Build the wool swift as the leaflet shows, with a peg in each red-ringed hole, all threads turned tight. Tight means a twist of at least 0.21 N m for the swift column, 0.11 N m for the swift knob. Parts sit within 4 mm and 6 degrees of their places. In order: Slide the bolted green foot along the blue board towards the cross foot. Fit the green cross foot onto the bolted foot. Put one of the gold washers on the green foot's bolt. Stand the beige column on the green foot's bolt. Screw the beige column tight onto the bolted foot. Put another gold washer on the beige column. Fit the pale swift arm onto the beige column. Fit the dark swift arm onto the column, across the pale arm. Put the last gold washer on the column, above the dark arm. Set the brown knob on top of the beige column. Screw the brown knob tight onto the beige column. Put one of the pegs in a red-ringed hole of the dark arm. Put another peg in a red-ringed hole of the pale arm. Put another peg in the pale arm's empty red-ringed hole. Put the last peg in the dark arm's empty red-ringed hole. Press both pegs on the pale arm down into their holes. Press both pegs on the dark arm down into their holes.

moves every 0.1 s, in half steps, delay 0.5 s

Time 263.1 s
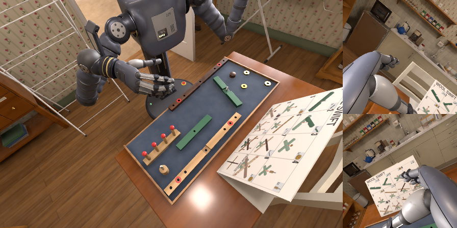C558 R486576335590532529534489407096t515488623i521606624m504606625r487607622l472604602e385626362 L609583437491521403401510511096t515512623i521394624m504394625r487393622l472396602e571655490

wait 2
R502498502504498498500
R504496504510496494500e500498500
R506492506516494492500
R506488508522492490500e498496498
R508484510530490485500e496494498
R508480510536488481500e498494498
R506474508544486479500e500496498
R504468506550484477500e500494498
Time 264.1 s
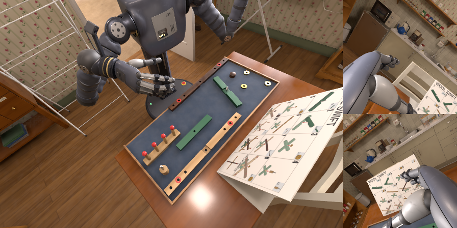C558 R486575336590528532536493407096t515488623i521606624m504606625r487607622l472604602e385626362 L609583437491521403401510511096t515512623i521394624m504394625r487393622l472396602e571655490

R502464500558484475500e498492498
R500460494564482473500e498492496
R498456486569482471500e498492496
R492454476577482471500e496492498
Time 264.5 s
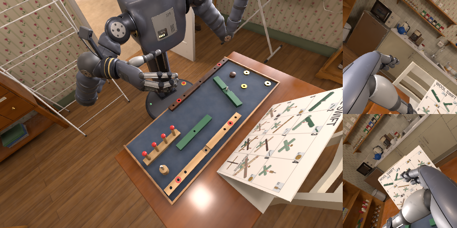C558 R488571338590512542542507409096t515488623i521606624m504606625r487607622l472604602e385625362 L609583437491520403401510511096t515512623i521394624m504394625r487393622l472396602e572655490

R487454464583480469500e498492498
R483456450587478468500e500492496
R479460436593478468500e498490496
R475466422597478466500e498490496
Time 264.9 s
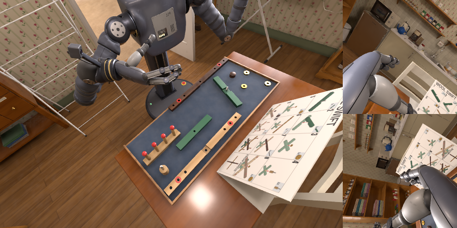C558 R488562338583475551556534425096t515488623i521606624m504606625r487607622l472604602e385623361 L609583437491520403401510511096t515512623i521394624m504394625r487393622l472396602e571655490

R470476411601478464500e496490498
R466488401603478464500e496490498
R464502393605478462500e496490498
R464518387607478460500e496490498
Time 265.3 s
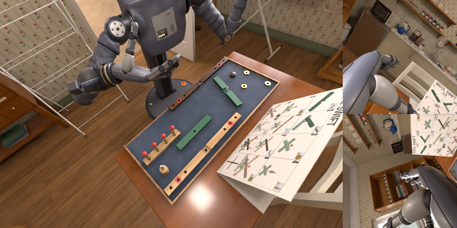C558 R485550330565431531576555464096t515488623i521606624m504606625r487607622l472604602e384621360 L609583437491520403401510511096t515512623i521394624m504394625r487393622l472396602e571655490

R464532387607478458500e496488498
R462546389605480456500e496490498
R458560393605484454500e496490498
R456570399601490452500e496488498
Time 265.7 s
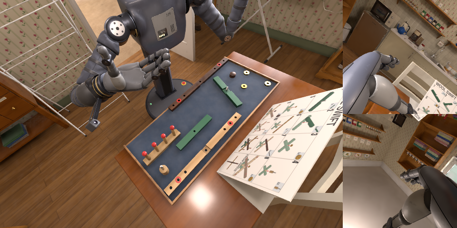C558 R478544309543412477590540517096t515488623i521606624m504606625r487607622l472604602e384619359 L609583437491521403401510511096t515512623i521394624m504394625r487393622l472396602e571655490

R452578407597498454500
R447588417593504460500
R441594429589512466500
R439596447582516477500
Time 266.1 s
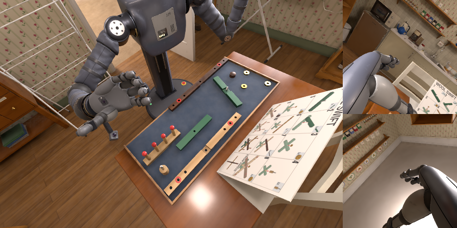C558 R468554278527451417587476542096t515488623i521606624m504606625r487607622l472604602e383616359 L609583437491520403401510511096t515512623i521394624m504394625r487393622l472396602e572655490

R441592469572516487500e488492506
R444584487562516497500e490496506
R454576503554512505500e492496504
R458564513548508509500e492494504
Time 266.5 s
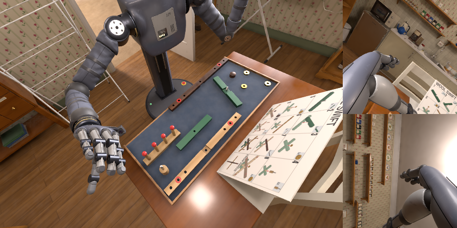C558 R459572260521505402573433513096t515488623i521606624m504606625r487607622l472604602e382614359 L610583437491521403401510511096t515512623i521394624m504394625r487393622l472396602e571655490

R464556521542502511500e492494504
R468548527536500511500e492494504
R474540528532498511500e492492504
R478532528528496510500e494492502
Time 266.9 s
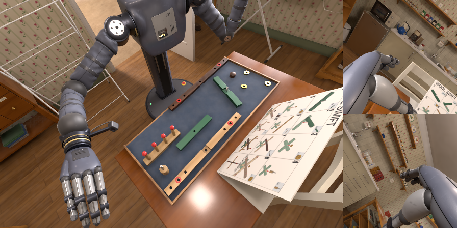C558 R446594252514554417563431465096t515488623i521606624m504606625r487607622l472604602e379612360 L609583437491521403401510511096t515512623i521394624m504394625r487393622l472396602e571655490

R482524526524496508500e498500502
R486520524518496508500
R490516520514496506500
R492510516512496504500
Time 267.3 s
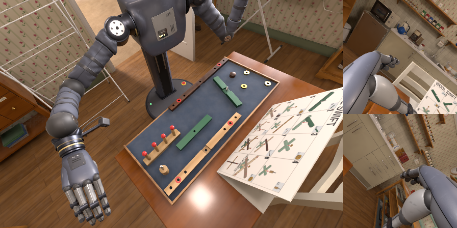C558 R437608257506579439566451444096t515488623i521606624m504606625r487607622l472604602e377611361 L609583437491521403401510511096t515512623i521394624m504394625r487393622l472396602e572655490

R496506510508498502500
R498504504
hold
hold
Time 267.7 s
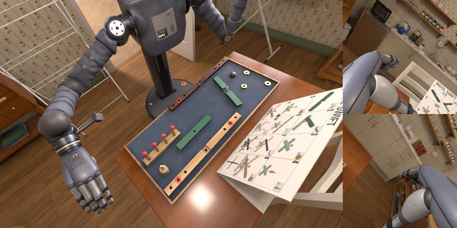C558 R433615264502589455571467438096t515488623i521606624m504606625r487607622l472604602e376609362 L609583437491521403401510511096t515512623i521394624m504394625r487393622l472396602e571655490

L500498500
L500490500
L500480500
L500468500
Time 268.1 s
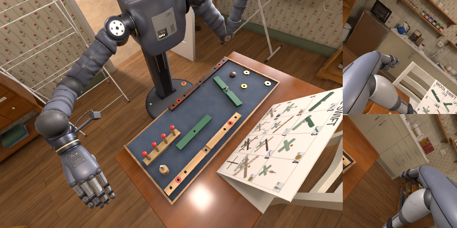C558 R432616266501591459572471437096t515488623i521606624m504606625r487607622l472604602e375609362 L609583437491521403401510511096t515512623i521394624m504394625r487393622l472396602e571655490

L498460498502500498500
L492464486512502486500
L481474468524504474500
L467484447531506465500
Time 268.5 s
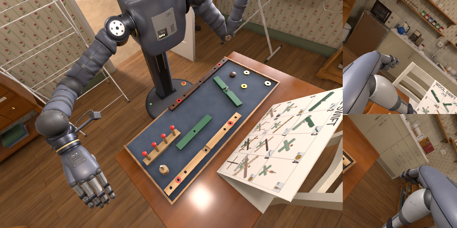C558 R432616266501591459572471437096t515488623i521606624m504606625r487607622l472604602e375609362 L609582437491520403401510511096t515512623i521394624m504394625r487393622l472396602e572654490

L457490429535508461500
L453498417535510459500
L448506413535512461500
L448514413535516463500e542420489
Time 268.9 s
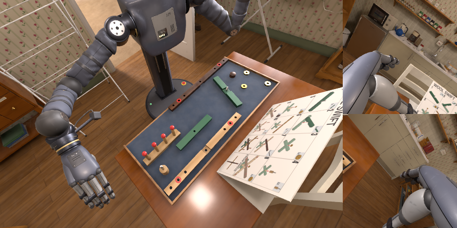C558 R432616266501591459572471437096t515488623i521606624m504606625r487607622l472604602e375609362 L608575435492527404402516513096t515512623i521394624m504394625r487393622l472396602e580647492

L448520413535516465500e539426469
L450528413535518467500e531440447
L453534417538518471500e521458424
L457536425540516473500
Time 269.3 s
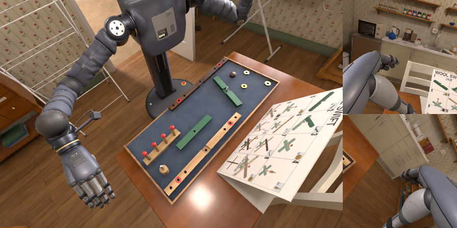C558 R432616266501591459572471437096t515488623i521606624m504606625r487607622l472604602e375609362 L599574419498553415411538526096t515512623i521394624m504394625r487393622l472396602e590634498

L461538435542516475500
L465542443538514479500
L469550449534514481500
R500498500 L471566452522516486500
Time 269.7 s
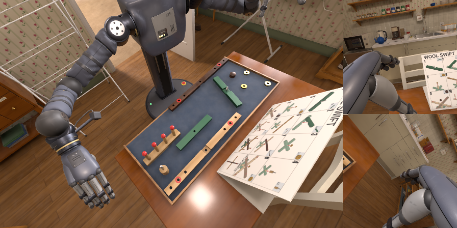C558 R432616266501591459572471437096t515488623i521606624m504606625r487607622l472604602e375609362 L589580401505575434427548549096t515512623i521394624m504394625r487393622l472396602e598618492

L475578456512518490500
L481584468510516494500
L488580480510512494500
L492564488508508496500
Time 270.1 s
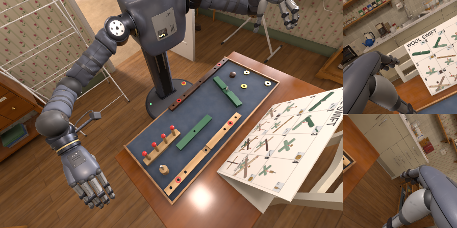C558 R432616266501591459572471437096t515488623i521606624m504606625r487607622l472604602e375609362 L581590388513590457441541570096t515512623i521394624m504394625r487393622l472396602e600612474

L496546494506506498500
L500524498
L500508500
hold
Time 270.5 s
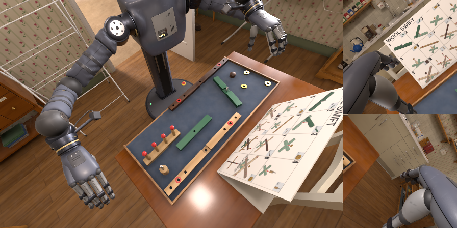C558 R432616266501591459572471437096t515488623i521606624m504606625r487607622l472604602e375609362 L577607380515593466453537580096t515512623i521394624m504394625r487393622l472396602e597617469

hold
R500496500 L500496500
R500486500e504492498 L500486500e502482502
R500474502e502476500 L500472500e502468502
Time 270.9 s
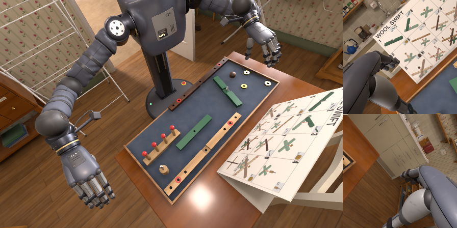C558 R432616266501591459572471437096t515488623i521606624m504606625r487607622l472604602e375609362 L576616379516594469457535583096t515512623i521394624m504394625r487393622l472396602e596621472

R500460502e500462500 L500460502e502458502
R498450502e502456498 L500450502e502456496
R500450500e504458496 L500450500e500456496
R500454500e502456498 L500454500e500456498
R500458500e500456500 L500458500500500498500e500458500
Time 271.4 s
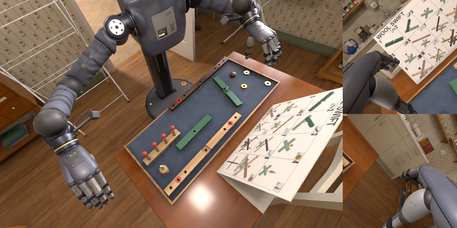C558 R432614266501591459572471437096t515488623i521606624m504606625r487607622l472604602e376608362 L576614378515594469457535583096t515512623i521394624m504394625r487393622l472396602e596620472

R500456500e500456500 L500456500e500458500
R500454500e502456498 L500454500e500456500
R500454500e500456498 L500454500e500454500
R500458500e500456500 L500458500e500456502
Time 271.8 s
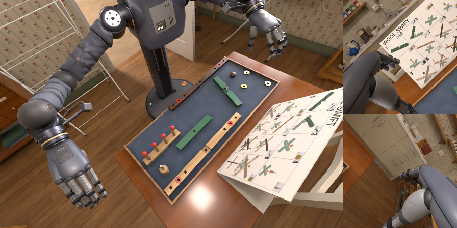C558 R432603266501591459572471437096t515488623i521606624m504606625r487607622l472604602e376599361 L576603379515594469457535583096t515512623i521394624m504394625r487393622l472396602e596610471

R500458500e500456500 L500458502e500458502
R500458500e500456500 L500458502e500458502
R500464500e498458502 L500464500e500460504
R500476500e496466504 L500478500e500470506
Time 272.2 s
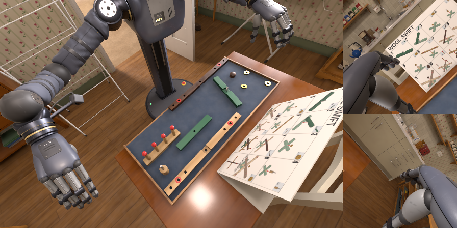C558 R432593266501591459572471437096t515488623i521606624m504606625r487607622l472604602e376590361 L576593378516594469457535583096t515512623i521394624m504394625r487393622l472396602e596601471

hold
hold
hold
hold
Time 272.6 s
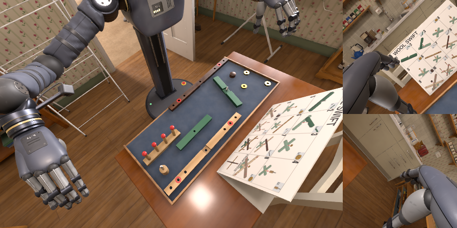C558 R432584266501591459572471437096t515488623i521606624m504606625r487607622l472604602e376580361 L576584379516594469457535583096t515512623i521394624m504394625r487393622l472396602e596591471

R500498502
L500498500
Rr500498500
Ri501500500m501500500r500475500l501490505
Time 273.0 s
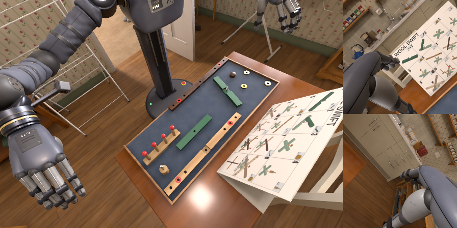C558 R432583266501591459572471437096t515488623i521606624m504606625r487607622l472604602e376576362 L576583379516594469457535583096t515512623i521394624m504394625r487393622l472396602e596588472

Ri502500500m502500500r501445484l504460505
Ri502500500r502442458l507438483
Rr502464448l506450456
Rr501489463l503478457
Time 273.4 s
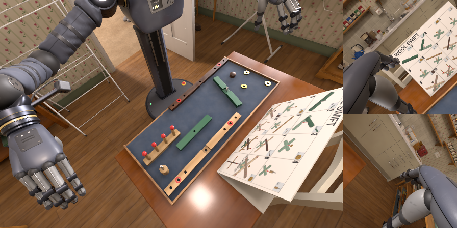C558 R432582266501591459572471437096t515488623i521606624m504606625r487607622l472604602e376576362 L576582379516594469457535583096t515512623i521394624m504394625r487393622l472396602e596588472

Rr501499485l500499478
Rr501500496l501500494
R504498502500498502500t500505501i500492501m500495500l500500496
R516492514500490504500t500512501i500485501m500488500r500500499
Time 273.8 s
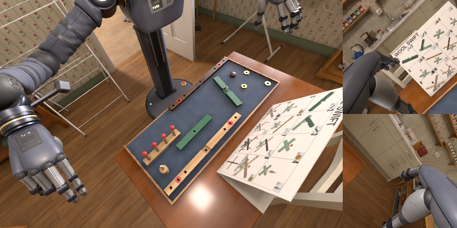C558 R432582266501591459572471437096t515488623i523605624m506606625r489544592l478548597e376576362 L576582378516594469457535583096t515512623i521394624m504394625r487393622l472396602e596587472

R534486527502482506500t500512501i501486500m500488500
R555486545502480506500t500513500i501489500m500488500
R571492557502478504500t500512500i500488500m500488500
R577496563502478504500t500513500i500488500m501488500
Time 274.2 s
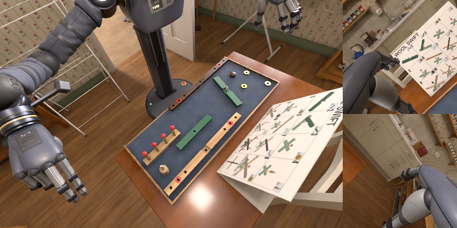C558 R432582266501591459572471437096t515488623i523605624m506606625r490540567l479539563e376576362 L576582378516594469457535583096t515512623i521394624m504394625r487393622l472396602e596587472

R579498565502478504500t500511500i500495500m501488500
R581502565504480502500t500504500i500497500m500495500
R581504565504480500500t500503500m500496500
R581504565502480498500t500501500i500498500
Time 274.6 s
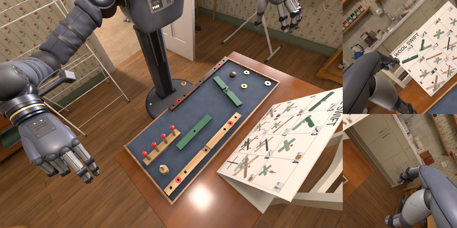C558 R443580275503592461582475449066t515506624i524585625m506589625r490540566l478539560e377576361 L576582378516594469457535583096t515512623i521394624m504394625r487393622l472396602e596587472

R581508567504480498500t500509499i500494499m500494499r500500498l501501498
R581510567504480498500t500503500i500498500m500498500r499500500l501500499
R581510565502482498500t500499500i500501500m500501500r500500501
R579512563502482498500l500500501
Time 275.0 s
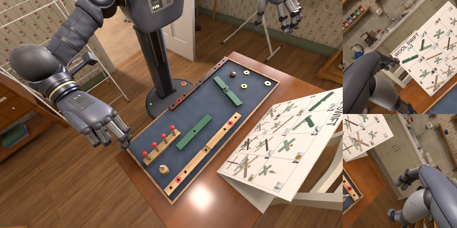C558 R459580287507593463589478460049t515515624i524578625m506579625r490540566l478539560e380578359 L576582379516594469457535583096t515512623i521394624m504394625r487393622l472396602e596587472

R579516565502480498500
R579518565502480498500
R579518565502482498500
R579522563502482498500
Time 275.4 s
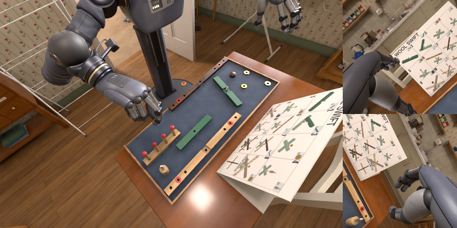C558 R477582302513593466594477473040t515520624i524574625m506575625r490540565l479539559e387582356 L576582379516594469457535583096t515512623i521394624m504394625r487393622l472396602e596587472

R579524563502482500500
R579526563502482500500
R579528563500482500500
R577532563500482502500
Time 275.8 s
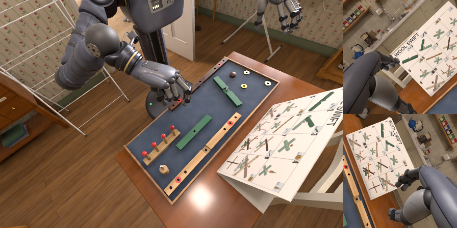C558 R496586318519593470596476488045t515517624i524577625m507577625r490540566l479539560e399588352 L576582378516594469457535583096t515512623i521394624m504394625r487393622l472396602e596587472

R575534563500484502500
R575538561498484502500
R575542559498482504500
R573546559498484506500
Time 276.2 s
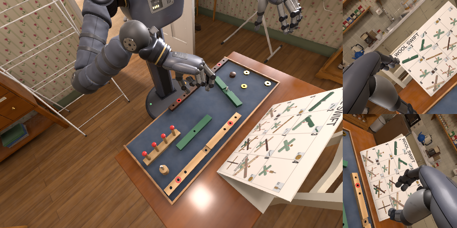C558 R514592332523594474597477501045t515517624i524577625m507577625r490540566l479539560e413593351 L576582378516594469457535583096t515512623i521394624m504394625r487393622l472396602e596587472

R571550557496484506500
R569556555494484508500
R565562553494484508500
R559570549496484510500
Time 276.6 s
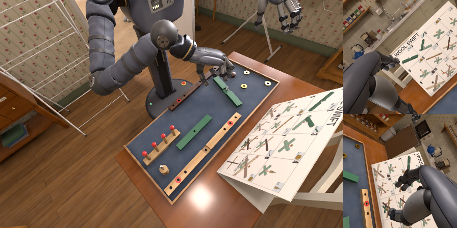C558 R528599344523594475597479512045t515517624i524577625m507577625r490540566l479539560e423597351 L576582379516594469457535583096t515512623i521394624m504394625r487393622l472396602e596587472

R553578545496486510500
R547584539494488510500
R539588533494488510500
R528588524496490508500
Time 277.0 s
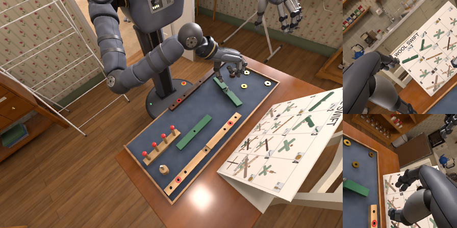C558 R544611356521595475596486524045t515517624i524577625m507577625r490540566l479539560e438601354 L576582379516594469457535583096t515512623i521394624m504394625r487393622l472396602e596587472

R518584514496492506500
R510568508496494504500
R504546504498496502500
R500522502
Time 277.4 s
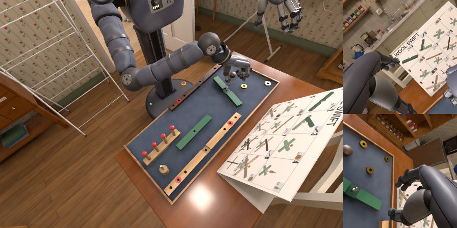C558 R555629366515595474594495535045t515517624i524577625m507577625r490540566l479539560e449605360 L576582379516594469457535583096t515512623i521394624m504394625r487393622l472396602e596587472

R498506500500498500500
R500500500
hold
R498502500
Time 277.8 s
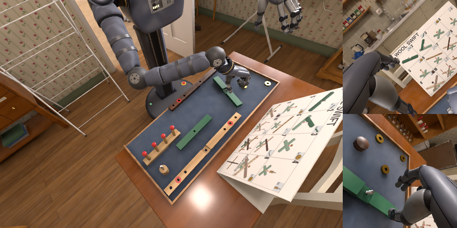C558 R558645368512595472592500540045t515517624i524577625m507577625r490540566l479539560e453609365 L576582378516594469457535583096t515512623i521394624m504394625r487393622l472396602e596587472

R488516494500502500500
R482530492500504500500
R484534492
R492534496
R498530498
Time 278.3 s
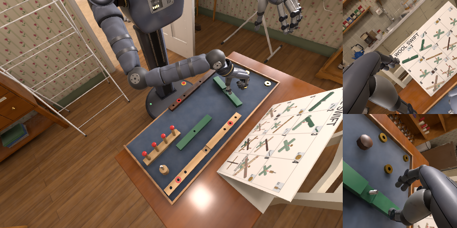C558 R558647369512595472591500541045t515517624i524577625m507577625r490540566l479539560e453610365 L576582379516594469457535583096t515512623i521394624m504394625r487393622l472396602e596587472

R500524502
R500512500
R498504500
hold
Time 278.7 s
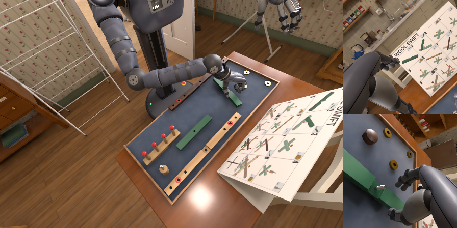C558 R556652367512595472592500539045t515517624i524577625m507577625r490540566l479539560e450612366 L576582379516594469457535583096t515512623i521394624m504394625r487393622l472396602e596587472

hold
Rt500506500i500496500m500495500
R498504498t500513500i500489500m500488500
R498504498500500502500i500489500m500488500
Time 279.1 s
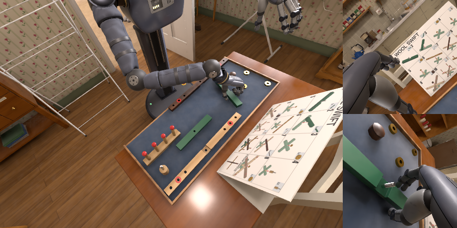C558 R556657367512595472592500540045t515517624i524576625m507577625r490540566l479539560e449613367 L576582379516594469457535583096t515512623i521394624m504394625r487393622l472396602e596587472

Rt500504500i500489500m500495500
Rt500498500i500495500m500500499
R498506498t500505499i500498500m500496499
R498504498t501516496i500495498m499492497r500500497l500500498
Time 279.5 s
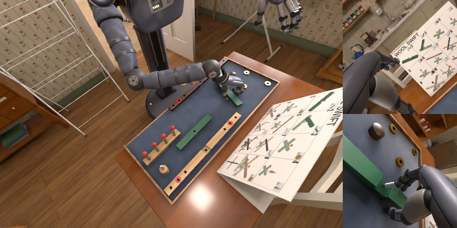C558 R555657367512595472592500540040t515520624i523576625m507574625r490540566l479539560e449613367 L576582379516594469457535583096t515512623i521394624m504394625r487393622l472396602e596587472

R498496498t502525492i499490497m499488496
R498488498t503526491i499488496m499487495r500500497l501500497
R496480496500490502500t502522493i499490497m500488496r500500497
R492476494502478502500t502524492i498489496m500487495r500500497l501501497
R482482486504466502500t501525491i498488496r500500497
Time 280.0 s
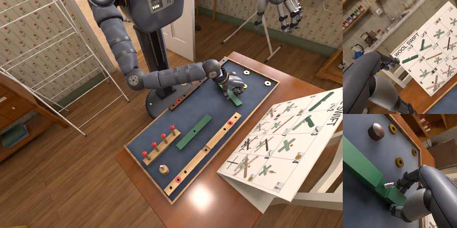C558 R556657367512595472592500540028t515524625i523567626m507567625r490540566l479539560e449613367 L576582379516594469457535583096t515512623i521394624m504394625r487393622l472396602e596587472

R472484478504454502500t499525491r500500497l500500498
R464488473504446502500t497524492i499486496l500500498
R459490471504444502500t496524492r500501497l500500498
R457494469504444500500
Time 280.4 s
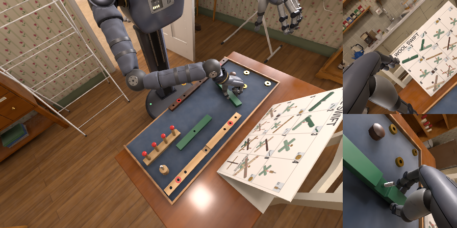C558 R555656367512595472591501542024t516527624i524567625m506566625r490540563l479539557e449612366 L576583378516594469457535583096t515512623i521394624m504394625r487393622l472396602e596587472

R457496469502442500500t495524492l500501498
R457498469500442498500
R459498471500444496500r499501499
R466502475500448496500
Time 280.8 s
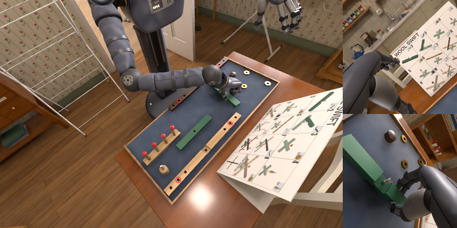C558 R548654362518596481569501572024t519528624i523568625m507566625r490540559l479540554e447606360 L576582378516594469457535583096t515512623i521394624m504394625r487393622l472396602e596587472

R474506482498454496500
R484514490498466496500r500502499l500501499
R492518494498480498500
R496512498
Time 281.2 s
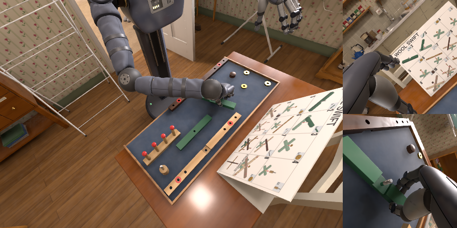C558 R541654356525596490538500592024t518527624i523568625m507566625r491541557l479541552e448603358 L576582378516594469457535583096t515512623i521394624m504394625r487393622l472396602e596587472

hold
hold
hold
hold
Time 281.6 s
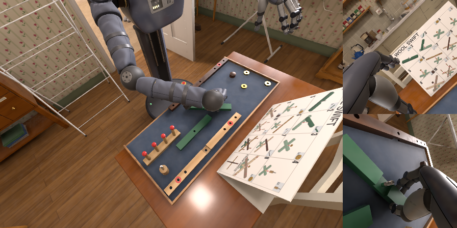C558 R535656352531595498506500600024t517527624i523567625m507566625r490542556l478541551e451600357 L576582378516594469457535583096t515512623i521394624m504394625r487393622l472396602e596587472

Li501500500r500508501l500501501
Li502500500m501500500r500538496l502520507
Rt498525491i499489497 Lm502500500r502562471l505552498
Li502500500r502552451l507562471
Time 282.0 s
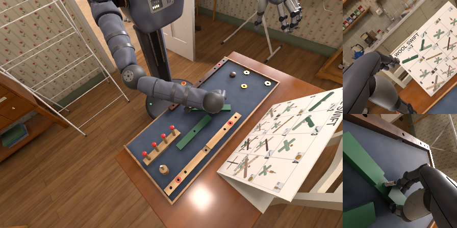C558 R535657352531595499503500600024t516527624i523567625m507566625r490544556l478542550e452600358 L576582379516594469457535583096t515512623i521394624m504394625r487393622l472396602e596587472

Lr503525452l505539452
R500502502 Lr501504474l502512463
Ll500499484
Lr500500498
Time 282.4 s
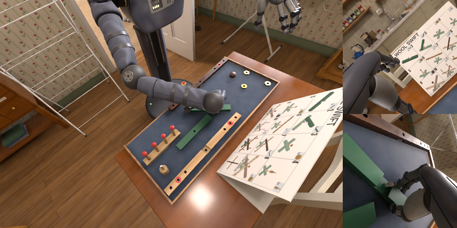C558 R535657352531595499503500600024t515527624i523567625m507566625r490544556l478542550e452600358 L576582379516594469457535583096t515512623i522395624m504394625r487408623l472401605e596587472

R500504502t500513497i500495499m499494498 L500498500t500492501i500511501m500508500r500500499l500500498
Rt501500500i500501500m500500501 Lt500488501i500515501m500512500r500500499
R502502500t501499500i500502500m500502500 L500496500t500487501i500513500m500512500
R502502500t501498500i500504500m500503500 Lt500488500i500511500m500512500
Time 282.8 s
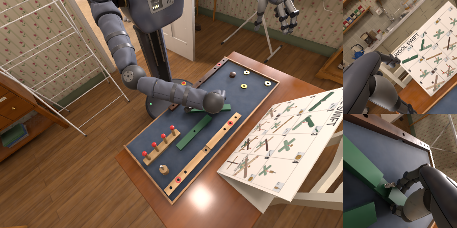C558 R535657352530595499503500600024t514527624i524566625m507566625r490544556l478542550e452600358 L576582379516594469457535583096t515512623i524395624m506394625r490460568l479462563e596587472

R500496500t500497499i500504500m500504499 Lt500487500i500512500m500512500
R500488500t500493500i500509501m500508500r500499502l500499501 Lt500488500i500511500m500512500
R500474500500502500500t501493500i500508501m500508500r500496504l501498505 Lt500490500i500505500m500510500
R498456498502508500500r500499504l500499504 Lt500497500i500503500m501505500
